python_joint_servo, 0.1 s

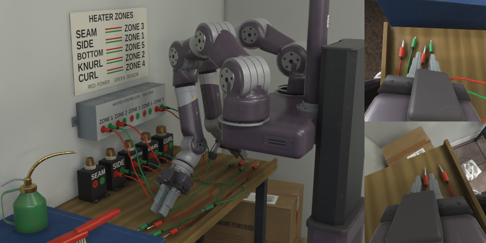R joints -2 62 31 97 91 -44 14, 317 -335 47, -12 -69 -71, -99 17 1, 22. L joints -28 58 41 97 93 -42 23, 301 232 47, 10 70 -70, 99 -15 0, 23. Torso joints 867. Base. Camera -485 1351 680, 52 -82 -26, -85 -53 -1
right.servo_j([-0.031, 1.090, 0.544, 1.691, 1.587, -0.763, 0.253])
right.gripper.move(0.022)
left.servo_j([-0.481, 1.018, 0.708, 1.697, 1.615, -0.736, 0.399])
left.gripper.move(0.023)
torso.move(0.867)
base.move(0.000, 0.000, 0.000)

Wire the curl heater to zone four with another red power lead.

right.servo_j([-0.024, 1.129, 0.516, 1.656, 1.647, -0.757, 0.219])
right.gripper.move(0.020)
left.servo_j([-0.478, 1.029, 0.738, 1.679, 1.547, -0.735, 0.436])
